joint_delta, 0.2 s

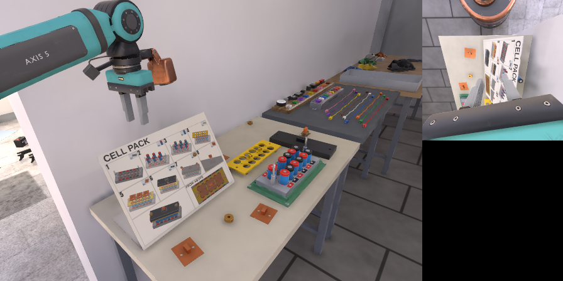R joints -40 -4 81 0 103 -5, 472 343 372, -1 0 -100, -70 71 0, 40. Base. Camera 517 -280 605, 21 86 -46, 97 -26 -5

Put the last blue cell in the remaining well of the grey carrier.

B490522479
